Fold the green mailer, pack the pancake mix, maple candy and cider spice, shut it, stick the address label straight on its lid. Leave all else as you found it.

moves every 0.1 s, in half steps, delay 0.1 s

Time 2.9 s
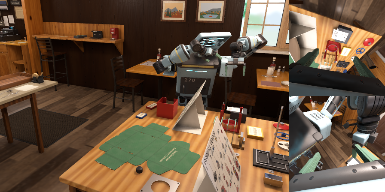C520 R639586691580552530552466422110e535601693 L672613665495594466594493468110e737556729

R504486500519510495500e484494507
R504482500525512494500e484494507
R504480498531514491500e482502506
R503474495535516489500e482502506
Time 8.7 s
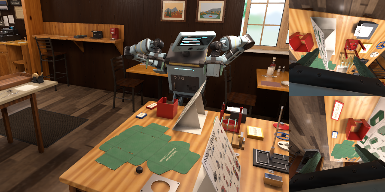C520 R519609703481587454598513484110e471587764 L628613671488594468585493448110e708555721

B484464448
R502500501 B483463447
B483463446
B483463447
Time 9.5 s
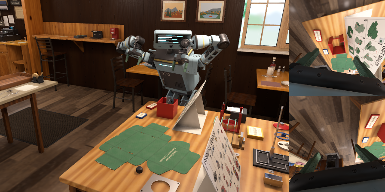C520 R474609762468587462588513455110e447587835 L568613698479594473565493424110e659555720

B487472459
B489475464
B491478469
B493482474
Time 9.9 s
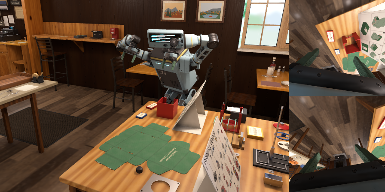C520 R462609787463587466582513444110e445587865 L548613713476594475556493417110e640555724

B494486479
B496490485
B497494491
B500497496
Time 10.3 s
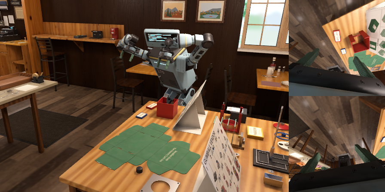C520 R458609800461586468579513440110e445587880 L539613721475594477551493414110e631555727

B506496496
B515491492
B525484486
B534478480
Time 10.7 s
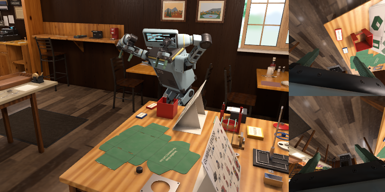C520 R453608802460586469578513438110e442587883 L533612721474594478549493413110e625555726

B541473475
B546469471
B550466469
B554464467
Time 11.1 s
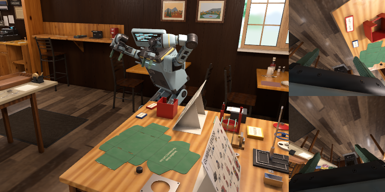C520 R428609809458586472573513432110e425587890 L501613723472594480542493410110e597555721

B555463466
B555463466
B553465468
B550468470
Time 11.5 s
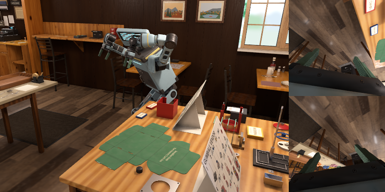C520 R400609821456587476566513426110e403587903 L465613728471594482534493406110e556555717

B545471472
B538475476
B530480481
B522485487
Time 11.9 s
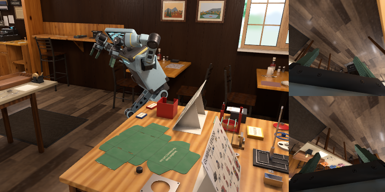C520 R373609835454587480559513420110e385587915 L430613736470594485525493403110e522555717

B514491492
hold
B504500503
B508500508
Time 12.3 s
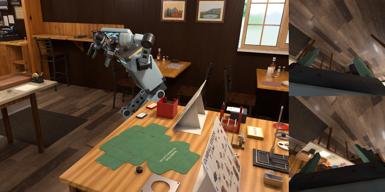C520 R367609838454587481558513419110e379587920 L422613738469594485523493403110e511555718

B515499513
B522498517
B528498522
B534498527
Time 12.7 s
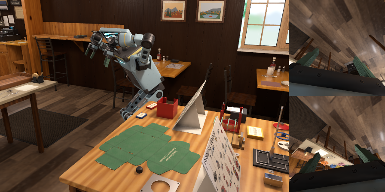C520 R361609830455586479561513422110e371587914 L420613733469594484527493404110e510555716

B539498531
B543498535
B547498539
B552497543
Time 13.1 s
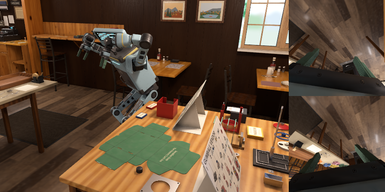C520 R347609811457587474568513428110e350587896 L415613720471594481537493407110e506555712

B556497546
B560498549
B563498552
B566498555
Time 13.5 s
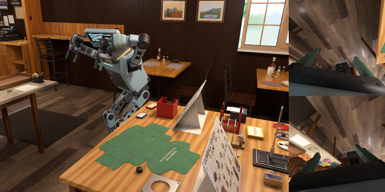C520 R329609781461587469578513439110e321587867 L409613701474594477550493413110e501555706

B569498556
B571498558
B572498559
B573498560
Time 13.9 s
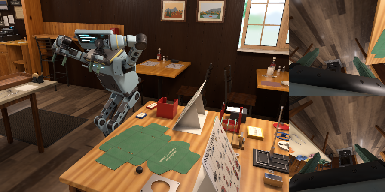C520 R314609741467587462587513453110e291587825 L407613676478594473564493423110e496555698

B573498560
B573498561
B573499561
B573498560
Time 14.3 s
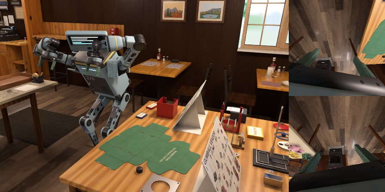C520 R305609697475587457595513470110e268587776 L409613650484594470577493436110e493556688

B572498558
B569498557
B567498555
B564498553
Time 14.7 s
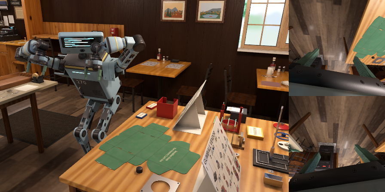C520 R305609659482587454598513485110e254587724 L414613628489594468586493449110e491556678

B561498550
B557498547
B554498544
B549498541
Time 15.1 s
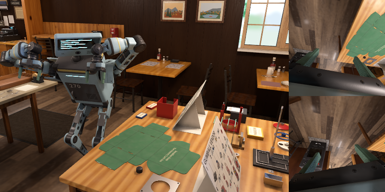C520 R311609618490587451599513502110e250587678 L424613606494594466593493464110e491555669

B545497537
B540497533
B534498528
B529499524
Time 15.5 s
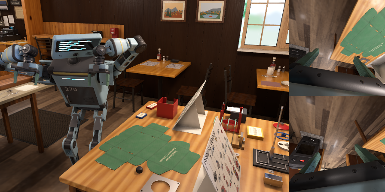C520 R318609592495587450598513513110e252587644 L432613593498594466596493475110e492555662

B524499520
B518499515
B512499510
B506499505
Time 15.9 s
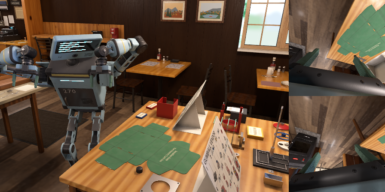C520 R323609579498587450598513518110e254587626 L437613587500594466598493480110e493555659

B502499504
B503498509
B507497519
B512496529
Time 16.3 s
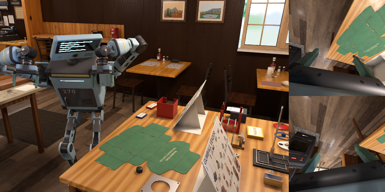C520 R325609578499586450597513520110e255587621 L438612587500594466598493482110e493555659

B516494539
B520493548
B523492555
B525491561
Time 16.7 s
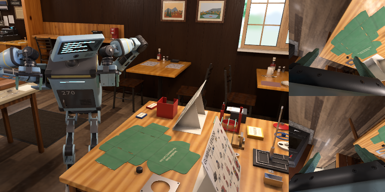C520 R338609565505587450594513532110e261587602 L449613589505594466600493495110e494555666

B527490568
B529490573
B531490576
B532490579
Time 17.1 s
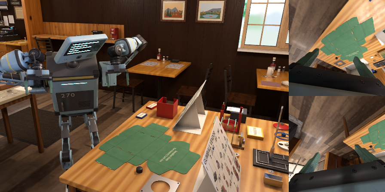C520 R361609547516587452585513551110e278587569 L465613594512594468599493516110e493556679

B533489580
B533489580
B532489579
B531490577
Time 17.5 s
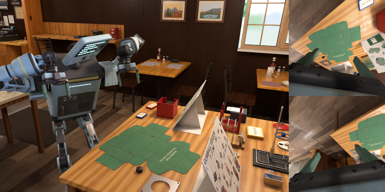C520 R393609534527587458570513570110e306587535 L482613604519594472592493539110e489556694

B530490574
B528491569
B525491563
B522492556
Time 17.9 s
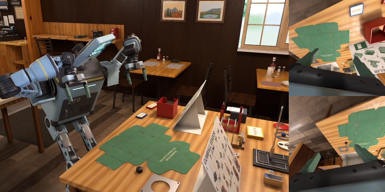C520 R420609529534587464555513582110e339587511 L494613615524594476583493556110e482556706

B519493549
B516494540
B513495531
B509497522
